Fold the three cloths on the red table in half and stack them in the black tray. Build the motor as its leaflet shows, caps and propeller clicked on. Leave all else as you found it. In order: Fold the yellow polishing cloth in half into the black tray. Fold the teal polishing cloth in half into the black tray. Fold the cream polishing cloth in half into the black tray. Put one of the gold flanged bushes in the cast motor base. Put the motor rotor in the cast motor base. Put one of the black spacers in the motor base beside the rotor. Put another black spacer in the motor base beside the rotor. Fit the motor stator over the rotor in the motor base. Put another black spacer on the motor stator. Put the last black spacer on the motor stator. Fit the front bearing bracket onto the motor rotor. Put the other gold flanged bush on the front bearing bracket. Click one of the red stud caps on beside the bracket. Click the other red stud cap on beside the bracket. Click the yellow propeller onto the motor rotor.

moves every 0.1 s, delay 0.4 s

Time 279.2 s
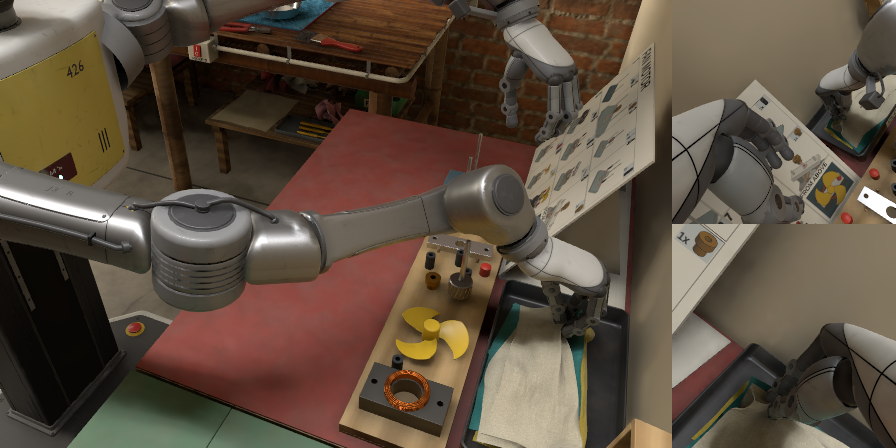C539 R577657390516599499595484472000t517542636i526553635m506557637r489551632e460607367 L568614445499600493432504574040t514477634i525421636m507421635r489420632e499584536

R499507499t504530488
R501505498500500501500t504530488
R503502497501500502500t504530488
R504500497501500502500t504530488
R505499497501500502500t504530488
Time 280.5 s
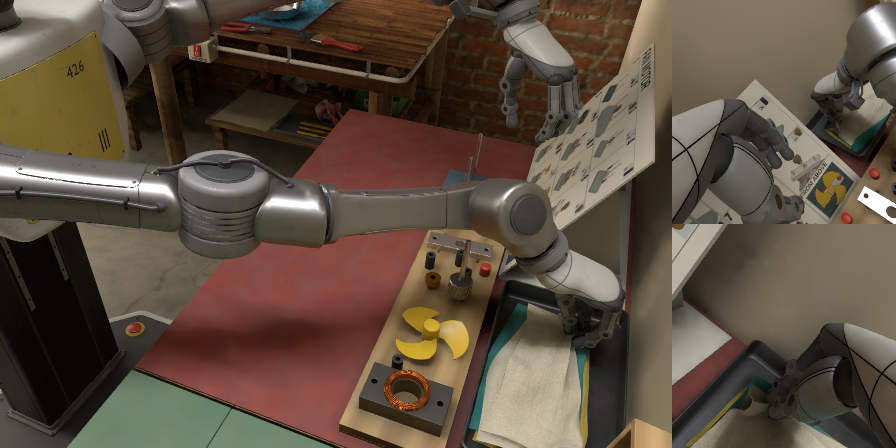C539 R582661389511599501595490472000t517544636i525552635m506556636r489551632e462607388 L568614445499600493432504574040t514477634i525421636m507421635r489420632e499584536

Rt503526490
Rt503526490
R493499500t503526490e501504490
R492498500t503526490e499504475
R491496499t503526490e499501470
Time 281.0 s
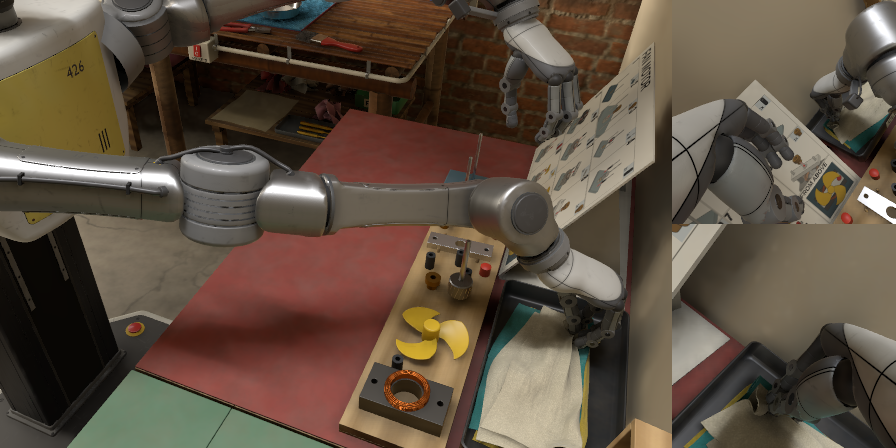C539 R582660388511599500595490472000t517545636i526552635m506556636r489551632e462606390 L568614445499600493432504574040t514477634i525421636m507421635r489420632e499584536

R491497500t503526490e498497477
R491497501t503526490
R491498501t503526490
R492498500t503526490
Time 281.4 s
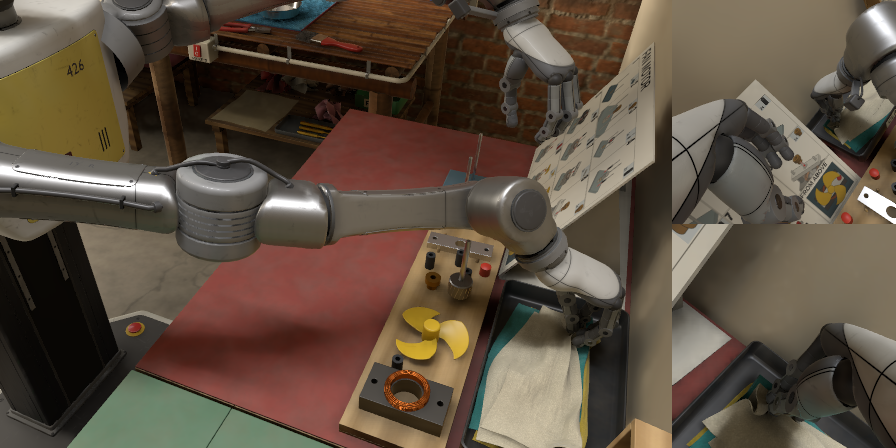C539 R581660388511599500595490472000t517545636i526552635m506557636r489551632e462606385 L568614445499600493432504574040t514477634i525421636m507421635r489420632e499583536

Rt503526490
Rt503526490
Rt503526490
R497499500t503526490
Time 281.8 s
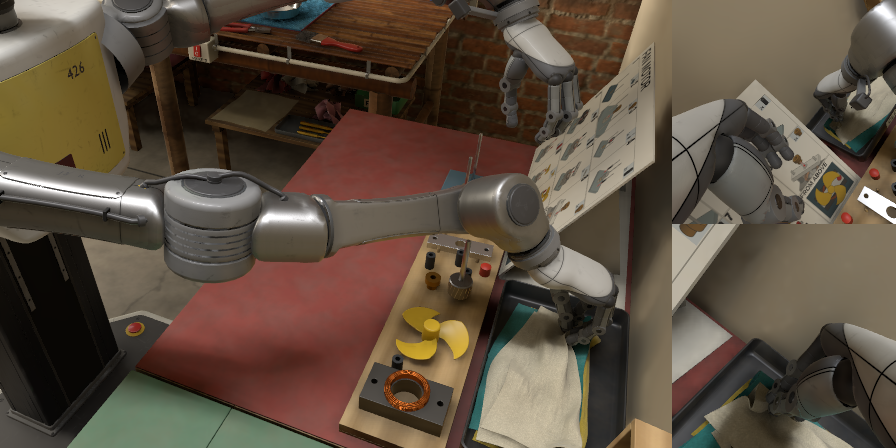C539 R579660389511599500595489472000t517545636i526552635m506557636r489551632e462604375 L568614445499600493432504574040t514477634i525421636m507421635r489420632e499584536

Rt502522491i497491496m500493496r500502500
Rt502514495i498496498m500494497
R497497500t500502498i500503500m500499499r500505500
R498496500t500500499i500505501m500498499r500503500
R497495499i500508502m500500499r500504500
R497495499t501502499i500504501m500499500r501500500
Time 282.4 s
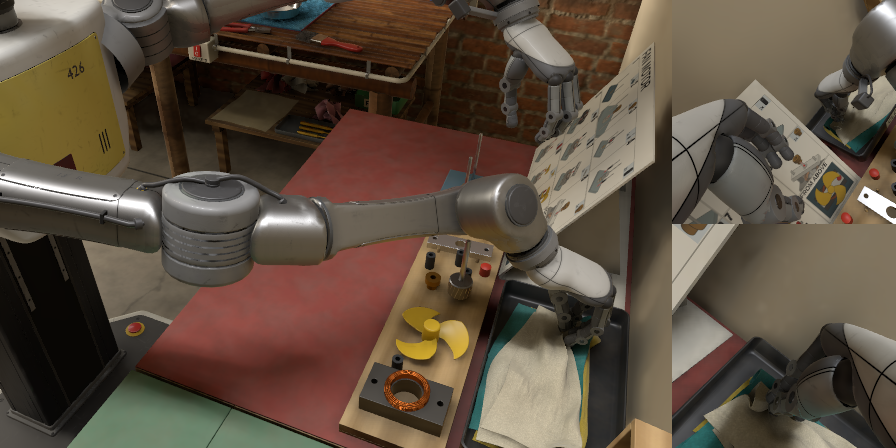C539 R578660389511599500595490472000t518545636i526552635m506557636r489552631e461604373 L568614445499600493432504574040t514477634i525421636m507421635r489420632e499584536

R497493499t500501498i501507501m500503499r500503500
R496492500t500501498i501504500m500501499r500500499
R495490500t500500499i500505500m500504500r500503500
R495488499t499496500i500507500m500506501r500506500
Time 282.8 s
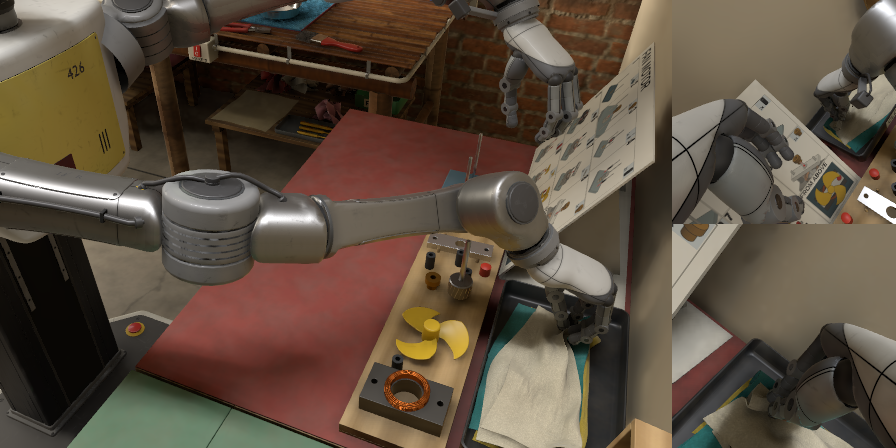C539 R579659389511599500595490472000t517543635i525554636m506556635r489556631e461604373 L568614445499600493432504574040t514477634i525421636m507421635r489420632e499584536

R495486500t499493501i501512501m500509501r500509500
R495485500t498490500i501514499m500510500r500511500
R496488499t498490500i500512499m500509500r500510500
R497494499
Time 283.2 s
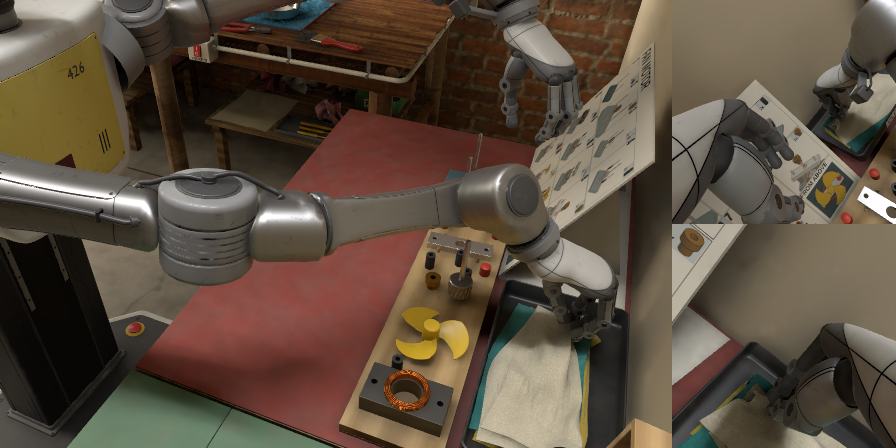C539 R578656389511599500595490472000t517542634i524555636m506558635r489558631e461602372 L568614445499600493432504574040t514477634i525421636m507421635r489420632e499584536

Ri500503500
R497499500
hold
hold
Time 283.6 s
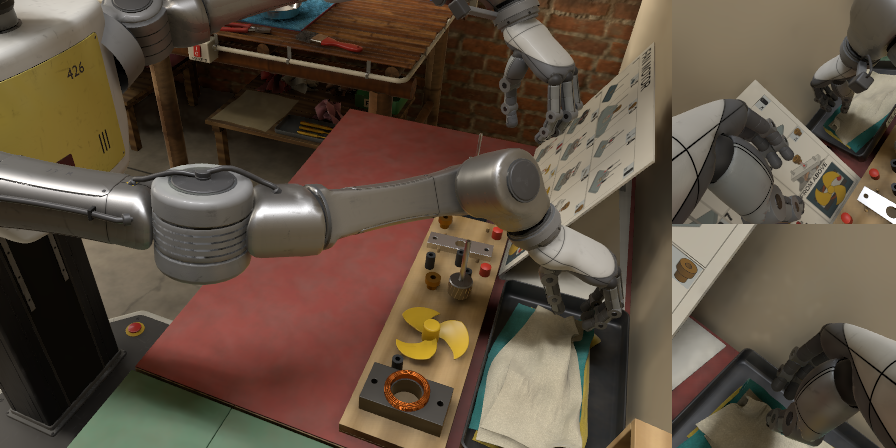C539 R577651389511599500595490472020t516533634i525569636m506569635r489569631e461599369 L568614445499600493432504574040t514477634i525421636m507421635r489420632e499584536

R497495499m500501500
R497490500
R495481500t500499500i500501500m500501500r500501500
R492473500500499501500
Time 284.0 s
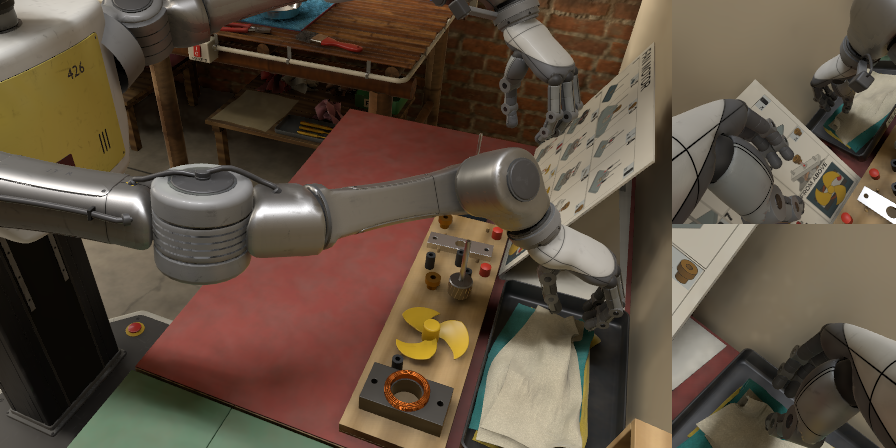C539 R577651389511599500595490472026t515530634i525572636m506571635r489572631e461599369 L568614445499600493432504574040t514477634i525421636m507421635r489420632e499584536

R488466500499499502500t500498500i500502500m500502500r500502500
R484463502499499502500t500499500i499500500m500501500r500501500e496474490
R477461504500498502500t500497500i500502500m500503500r500503500e494473482
R470462504500497503500t500499500i500501500m500501500r500501500e491474477
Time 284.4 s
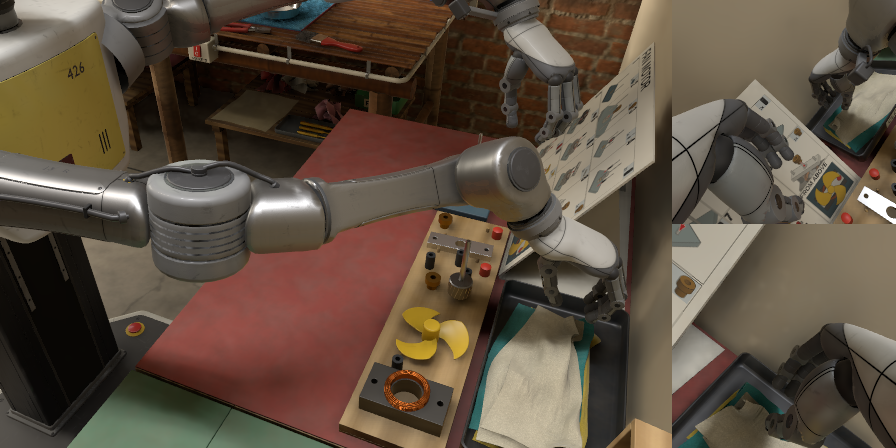C539 R576646389511599500595490472027t515529634i525572636m506572635r489573631e461597368 L568614445499600493432504574040t514477634i525421636m507421635r489420632e499584536

R464468505500497503500t500497500i500503500m500503500r500503500
R460475507499497503500t500499500i500501500m500500499r500500501
R459484509500496503500t500497500i500503500m500503500r500503500
R459492510t500499500i500501500m500501500r500501500
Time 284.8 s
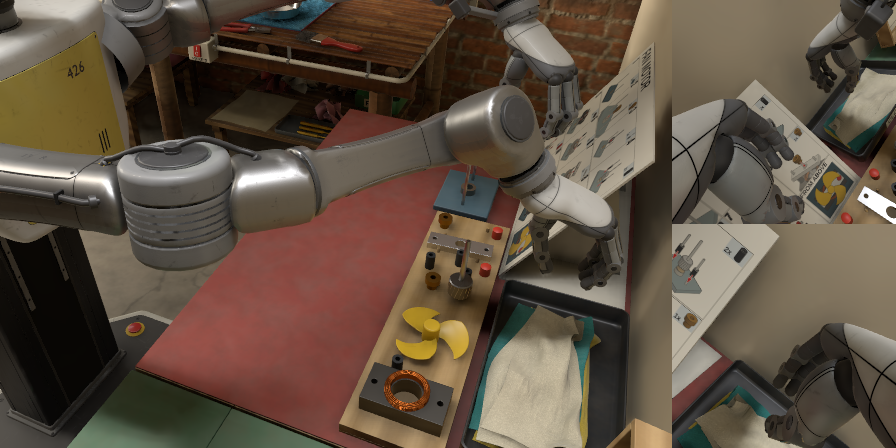C539 R569631390508600499596492474031t515527634i525574636m507575635r489575631e459587361 L568614445499600493432504574040t514477634i525421636m507421635r489420632e499584536

R458498510501497502500t500497500i500503500m500503500r500503500e487492478
R458499511500497502500t500499500i500501500m500501500r500501500e488494481
R456498513500496503500t500497500i500503500m500502500r500502500e488496482
R455499514500496503500t500499500i500501500m500501500r500501500e489497484
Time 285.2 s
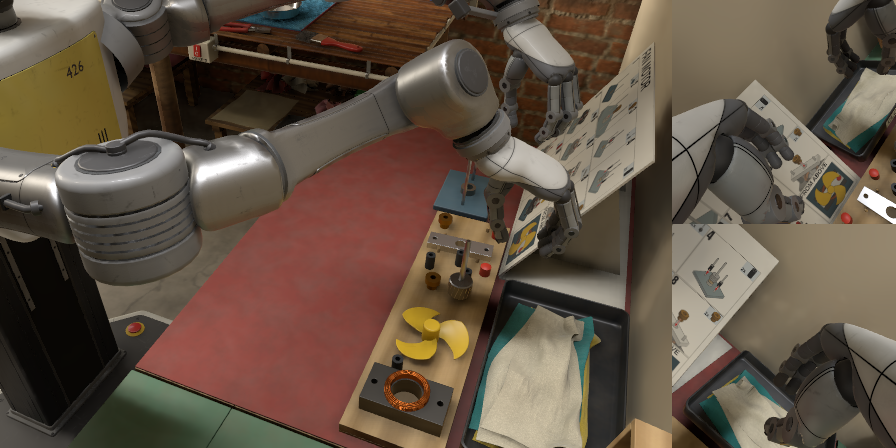C539 R554622393506600499598494479035t514525634i525576636m507577635r489577632e453579348 L568614445499600493432504574040t514477634i525421636m507421635r489420632e499584536

R458499513501497502500t500498500i500502500m500502500r500502500e490495487
R463500511501498502500
R471500509500498502500
R480500507
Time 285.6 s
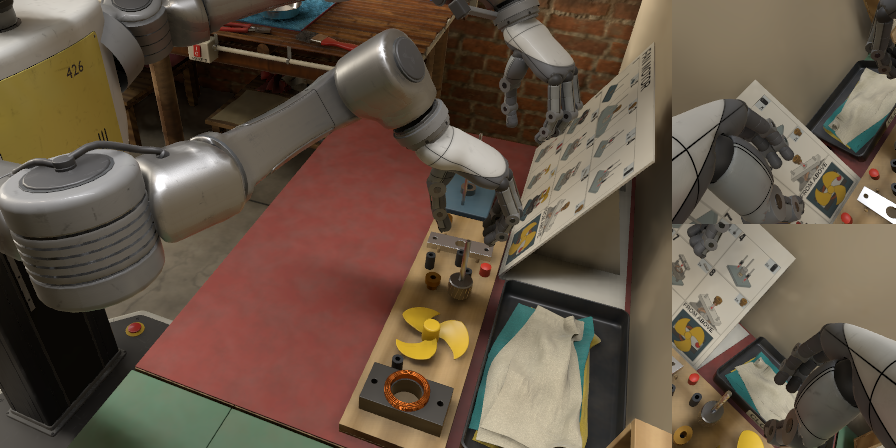C539 R536622398504600499599496483040t514523634i525579636m507579635r489579631e447576339 L568614445499600493432504574040t514477634i525421636m507421635r489420632e499584536

R488500504
hold
hold
hold
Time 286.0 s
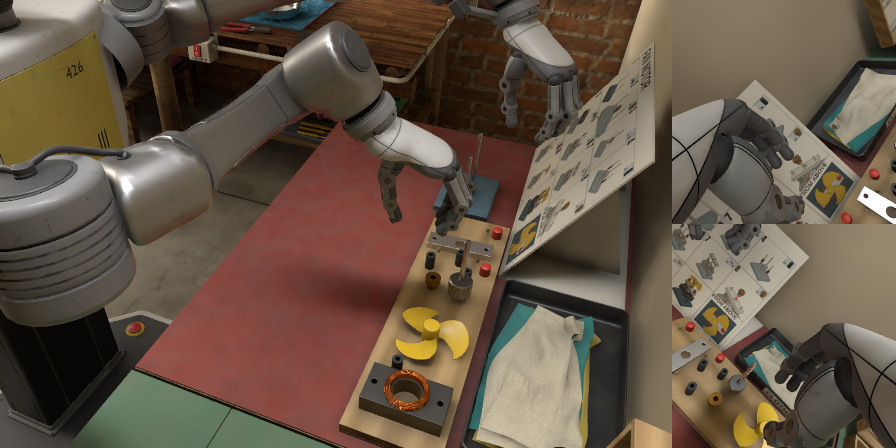C539 R523622402503600499599497486042t514522634i525580636m507580635r489581631e443574333 L568614445499600493432504574040t514477634i525421636m507421635r489420632e499584536

hold
hold
B500502500
B500509500
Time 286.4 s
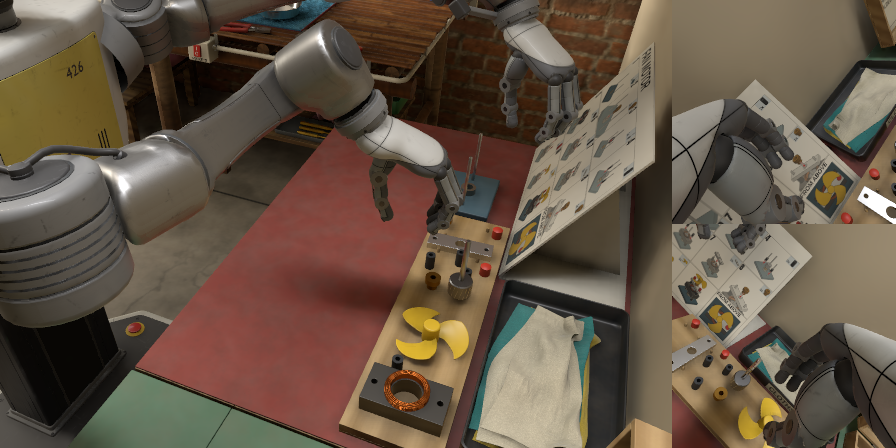C539 R521622403502600499599498486043t514522634i525580636m507580635r489581631e442574333 L568614445499600493432504574040t514477634i525421636m507421635r489420632e499584536

B500521500
B500535500
B500548500
B500557500
B500562500
